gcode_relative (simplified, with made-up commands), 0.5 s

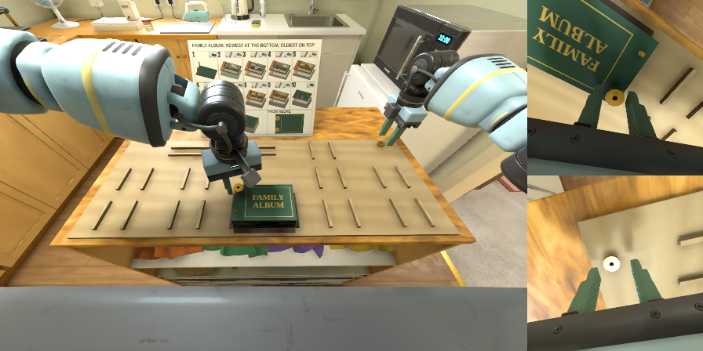R 648 -411 52, -3 -2 -100, -100 -1 3, 42. L 430 64 74, 0 0 -100, -31 95 0, 31. Base. Head 0 52. Camera 184 0 436, 62 0 -79, 0 -100 0

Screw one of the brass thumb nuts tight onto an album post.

T2 G91 G1 X0.2 Y0.3 Z0.0 A-0.3 B0.0 C37.0 S14.8
